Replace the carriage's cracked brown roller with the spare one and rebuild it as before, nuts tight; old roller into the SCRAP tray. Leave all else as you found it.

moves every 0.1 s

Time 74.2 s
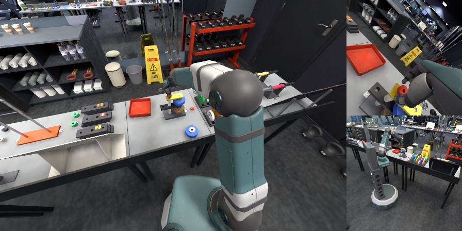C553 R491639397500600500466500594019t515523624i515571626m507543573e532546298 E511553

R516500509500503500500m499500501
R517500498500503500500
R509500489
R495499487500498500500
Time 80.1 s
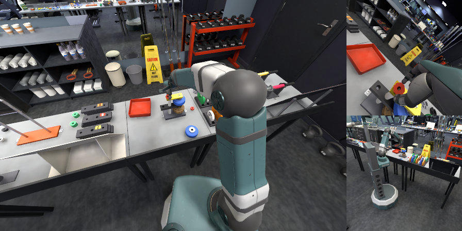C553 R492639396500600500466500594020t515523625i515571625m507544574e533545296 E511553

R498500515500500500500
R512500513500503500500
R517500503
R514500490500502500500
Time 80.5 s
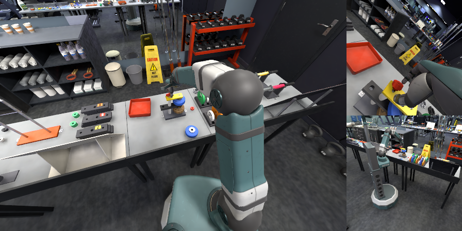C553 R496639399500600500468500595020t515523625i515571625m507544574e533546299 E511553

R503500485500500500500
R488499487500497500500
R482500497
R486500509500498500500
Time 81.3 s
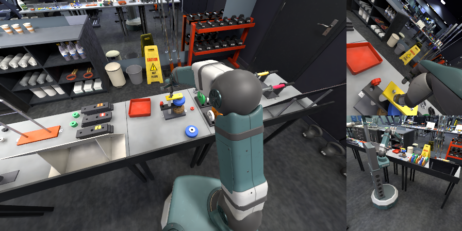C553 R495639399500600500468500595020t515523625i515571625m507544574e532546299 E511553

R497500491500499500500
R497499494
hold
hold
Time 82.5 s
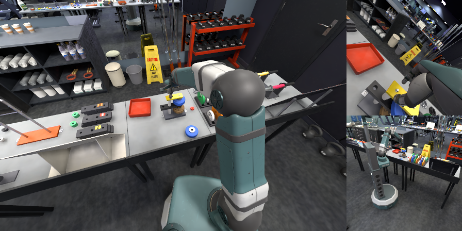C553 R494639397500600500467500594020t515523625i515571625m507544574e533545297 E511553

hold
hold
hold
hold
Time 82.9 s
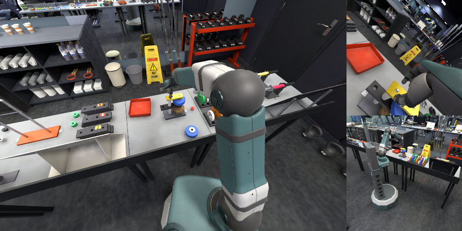C553 R494639397500600500467500594020t515523625i515571625m507544574e533545297 E511553

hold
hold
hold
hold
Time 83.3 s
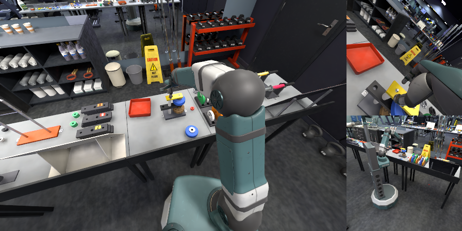C553 R494639397500600500467500594020t515523625i515571625m507544574e533545297 E511553

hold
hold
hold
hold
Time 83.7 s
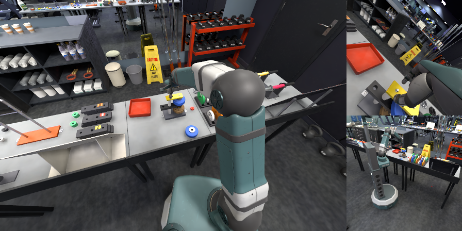C553 R494639397500600500467500594020t515523625i515571625m507544574e533545297 E511553

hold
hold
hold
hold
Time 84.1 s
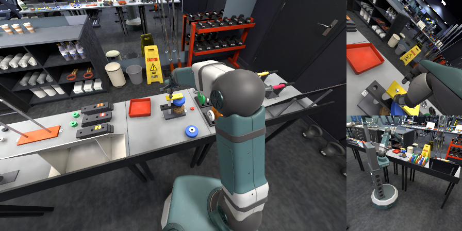C553 R494639397500600500467500594020t515523625i515571625m507544574e533545297 E511553

R500492500
R500483500
R500479500
R500480500
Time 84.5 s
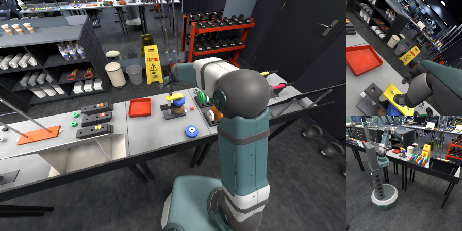C553 R494632397500600500467500594020t515523625i515571625m507544574e533544296 E511553

R500488500
hold
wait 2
Rt500499500i500502501m499500501
Rt500492501i501510502m499501510
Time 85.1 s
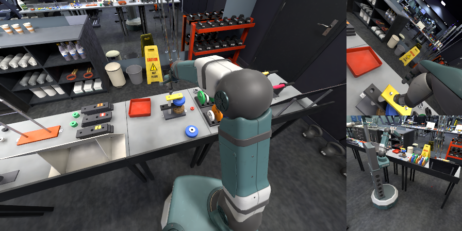C553 R494630397500600500467500594021t515522625i515573626m506544575e534543294 E511553

Rt500479501i502521501m498512533
Rt500471499i502527498m498541546
Rt500474497i505523497m498554537
Rm500547515
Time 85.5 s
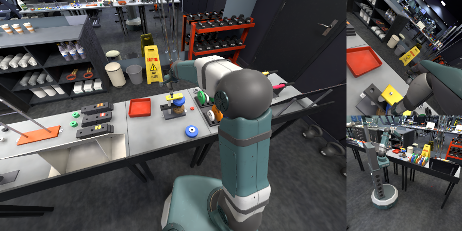C553 R494630397500600500467500594089t515492624i519604625m504589625e534543294 E511553

Rm500526502
hold
Rm500504500
hold
hold
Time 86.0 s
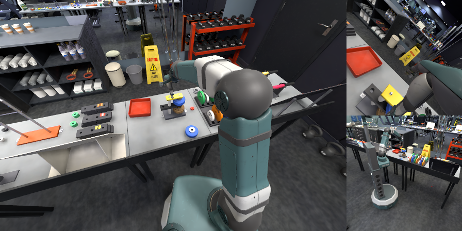C553 R494630397500600500467500594096t515488623i521606624m504606625e534543294 E511553

R501493500
R503488501t500510502i500495501m500494500
R507494502500501500500t500518502i500488501m500488500
R511507503500502500500i500486501m500488500
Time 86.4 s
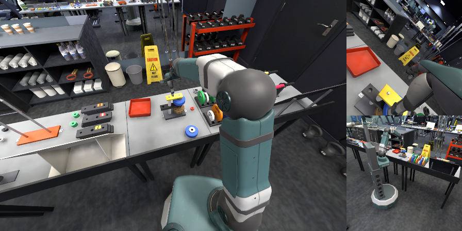C553 R496628398500600500468500595081t515501625i521596626m504597625e534543294 E511553

R516522505500503500500t500511500i500489500m500488500
R518530505500503500500t500509500i500489500m500488500
R514531503500502500500t500505500i500491500m500489500
R508525502500501500500t500504500i500496500m500495500
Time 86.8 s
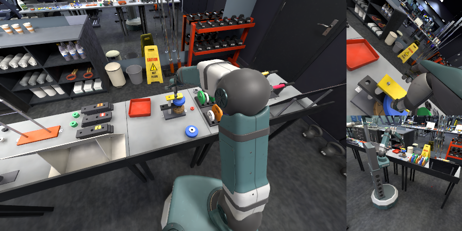C553 R501640399500600500472500596057t515511625i521583626m504583625e535545298 E511553

R503518501500501500500t501500500m500500499
R501512500t501505500i500497500m500499500
Rt500500499i500499500
R501502500t500505500i500496500m500496500
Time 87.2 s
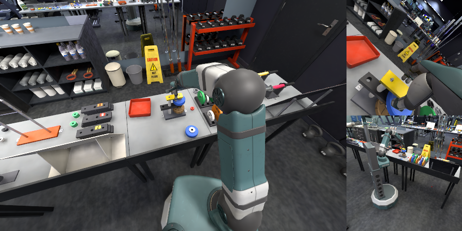C553 R502644400500600500472500596054t515513624i521581626m504582625e535547300 E511553

Rt500499500i501500500m500499500
R500500500t500504500i500495500m500495500
Rt500504500i500495500m500495500
Ri500495500m500495500
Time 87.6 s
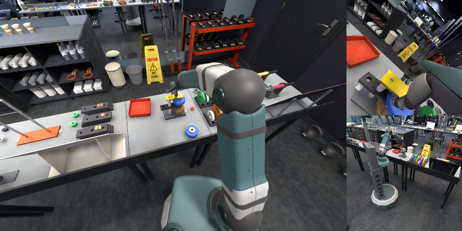C553 R502644400500600500472500596044t515517624i521576626m504576625e535547300 E511553

Rt500504500i500494500m500495500
Rt500504500i500494500m500495500
Rt500504500i500494500m500495500
Rt499500500i500498500m500499500
Rt500505499i500495499m500499499
Rt500510498i500492498m500497499
Rt501513497i500490497m500496498
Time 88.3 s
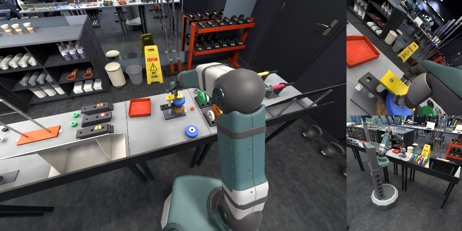C553 R502644400500600500472500596035t515521624i522571625m504572625e535547300 E511553

Rm500496499
Rt501513498i499489498m500495499
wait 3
R500495500
R500490500
R500485499
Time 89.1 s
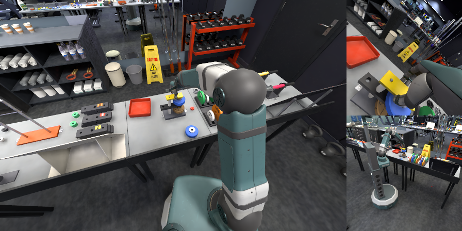C553 R502643400500600500472500596035t515521624i521571626m504571625e535546299 E511553

R500484499
R501488500
hold
R500500500
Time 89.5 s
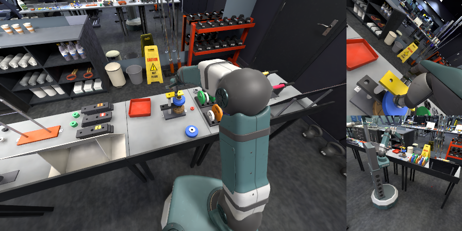C553 R502638400500600500472500596035t515521625i521571626m504571625e535545298 E511553

hold
hold
hold
R507496498500501500500
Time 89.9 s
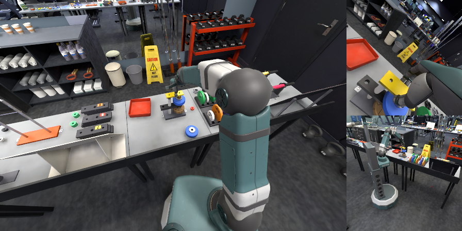C553 R502638399500600500472500596035t515521625i521571626m504571625e535545298 E511553

R517492494500503500500
R531493488500505500500
R542497483500507500500
R549500481500508500500
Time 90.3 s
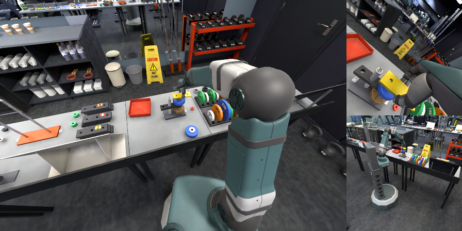C553 R516636394500600500480500598035t515521625i521571626m504571625e540541292 E511553

R551503481500509500500
R544515484500508500500
R535529487500506500500
R521543493499504499500
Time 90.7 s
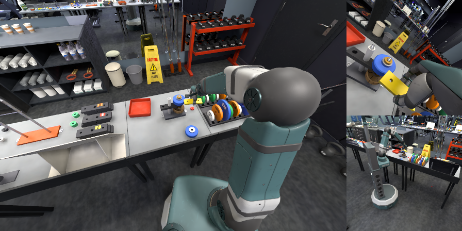C553 R532645388500600501491499600035t515521625i521570626m504571625e545539288 E511553

R510551497
R504555499
R503555499
R503554499
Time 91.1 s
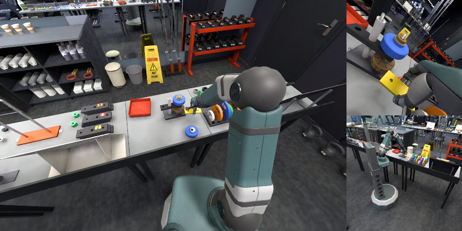C553 R534668387500600500492500600035t515521625i521570626m504571625e545546301 E511553

R502551500
R501543500
R501531499
R501520499
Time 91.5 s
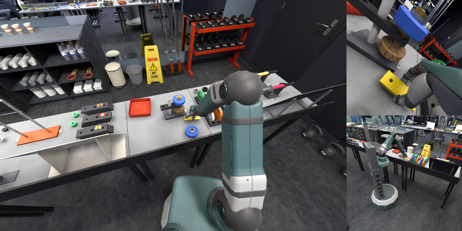C553 R535685387501600500492500600035t515521625i521570626m504571625e544556312 E511553

R500513500t501511498i500493498m500497499
R500506500t500504500i500497500m500499500
R500502500t500499500i500501500m500501500
Rt500497500i500504500m500503500
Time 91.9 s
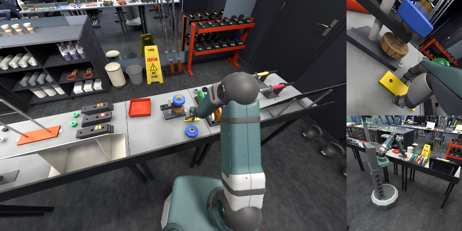C553 R535687387500600500492500600038t515518625i521571626m504572625e544558315 E511553

Rt500496500i500506500m500505500
Rt500492500i500513500m500509500
Rt500491499i500513499m500507500
Rt500494499i500510499
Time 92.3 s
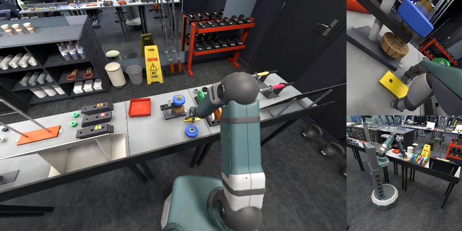C553 R534687387500600500492500600056t515510624i521583625m504580625e544558315 E511553

R500500500t500500499i500505499
Rt500502500i500498500
Rt500503500i500496500
Ri500496501
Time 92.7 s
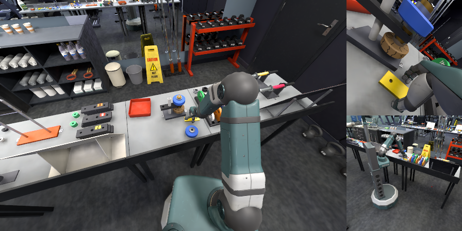C553 R535687387501600500492500600055t515512624i521583625m504581625e544558315 E511553

Rm500501500
hold
Ri500499500
R500499500t500494500i500506500m500506500
R500492500t500482500i500520499m500518500
R500482500t500478499i500521499m500522500
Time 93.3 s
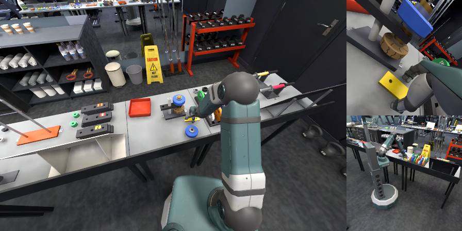C553 R534686387501600500492500600069t515506624i521590626m504589625e544557314 E511553

R500473500i500512500m500515500
R499467501i500505500
R497464502t500498500
R495463503500499500500
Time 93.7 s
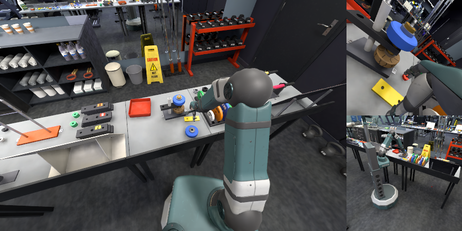C553 R534673387500600500492500600096t515490623i521603625m504604626e544550306 E511553

R494464503
R494465503500499500500
R495464503
R495464503500499500500
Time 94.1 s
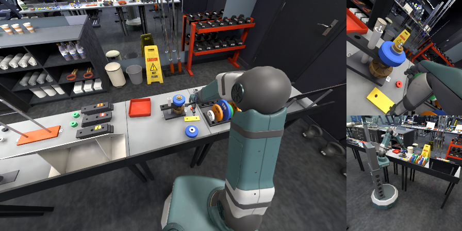C553 R532658389500600500490500600096t515490623i521604625m504604626e544544297 E511553

R494464504
R492465505500499500500
R488467508500498500500
R483473510500497500500
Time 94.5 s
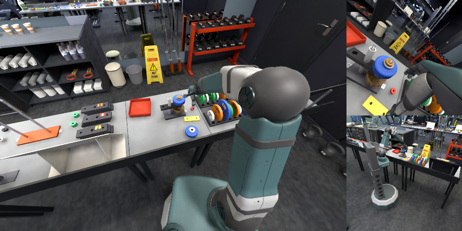C553 R528643391500600500488500599096t515490623i521604625m504604626e544540291 E511553

R476483515500496500500
R471493518500495500500
R469502518500495500500
R470509517500495500500
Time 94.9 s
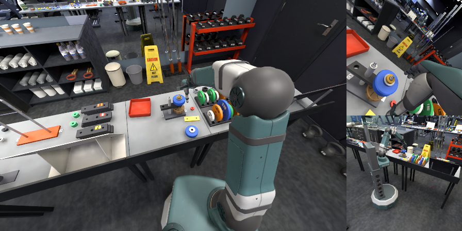C553 R517639398500600500481500598096t515490623i521604625m504604626e540542295 E511553

R476519513500496500500
R484527509
R492528504
R497525501
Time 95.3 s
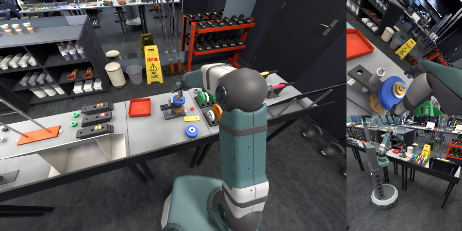C553 R510648402500600499478501597096t515490623i521604625m504604626e537548302 E511553

R500518499501500500500
R500513499
hold
R500502500
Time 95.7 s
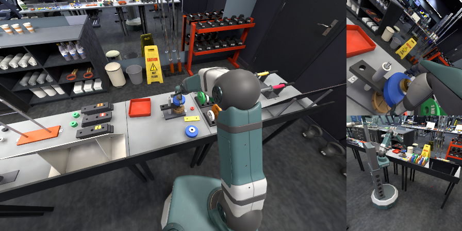C553 R510654402500600500477500597096t515490623i521604625m504604626e536550305 E511553

hold
Rt500508501i500492501m500496500
hold
Rt500507501m500496500
Rt500505500i500496500m500495500
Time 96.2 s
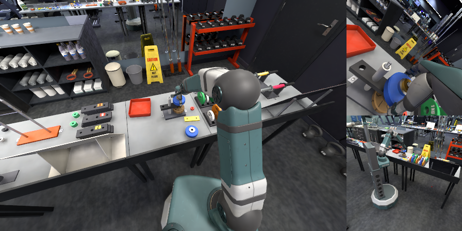C553 R510654402500600500477500597086t515497625i521597625m504600625e536550305 E511553

Rt500499500i500501500
Rt500499500i500501500m500495500
Rm500495500
Rt500504501i500497501m500499500
Rt500514501i500491501m500497500
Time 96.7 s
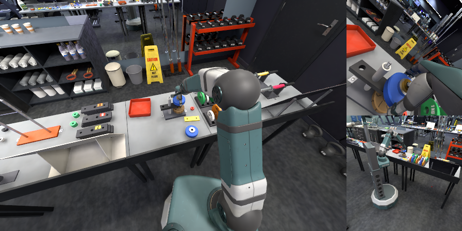C553 R510654402500600500477500597084t515497625i521596626m504595625e536550305 E511553

Rt501523501i500486501m500494500
Rt501525500i499484501m500492500
Rt501524500m501491500
Rt501524500i499484501
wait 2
R500495500
R500488500
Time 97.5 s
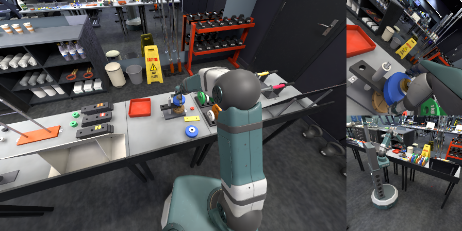C553 R510653402500600500477500597080t515500625i521595626m504595626e536550304 E511553

R500478500
R500471500
R500464500
R500463500
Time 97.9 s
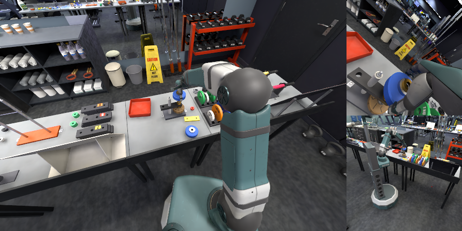C553 R510641402500600500477500597080t515500625i521595626m504595626e537546300 E511553

R500469500
R500478500
R500489500
hold
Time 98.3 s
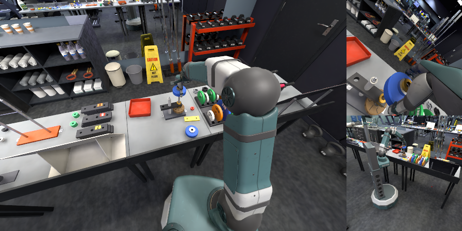C553 R510634402500600500477500597080t515500625i521595626m504595626e538544296 E511553

hold
R495496496500499500500
R489493492500497500500
R480493486500496500500
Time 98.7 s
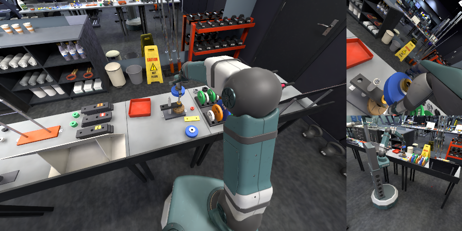C553 R507632400500600500475500597080t515500625i521595626m504595626e538543295 E511553

R472497481500494500500
R465499477500492500500
R462502474500492500500
R463509475500492500500
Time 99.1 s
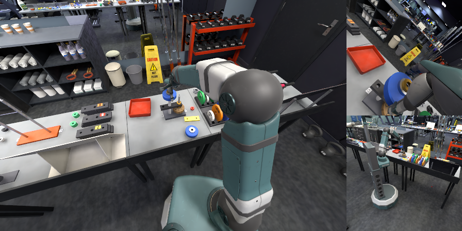C553 R492633390500600500464500593080t515500625i521595626m504595626e535541291 E511553

R465518476500492500500
R468527479499493500500
R471532481499494500500
R473535482500494501500
